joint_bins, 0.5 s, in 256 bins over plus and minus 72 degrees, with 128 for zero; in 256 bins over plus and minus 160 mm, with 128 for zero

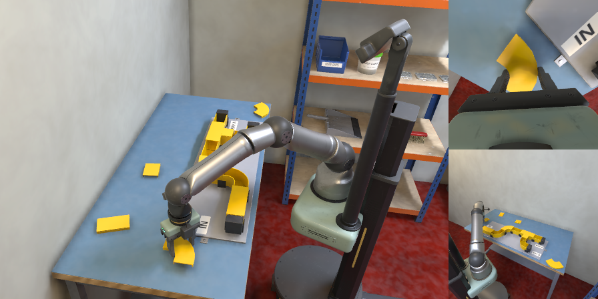R joints -58 52 10 56 -8 73 -90, 348 602 41, 0 0 -100, -40 -92 0, 61. Torso joints 398. Base. Camera -139 1255 980, 39 -72 -58, -87 -49 3

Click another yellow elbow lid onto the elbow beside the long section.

137 97 126 167 133 118 120 118 128 128 128 128
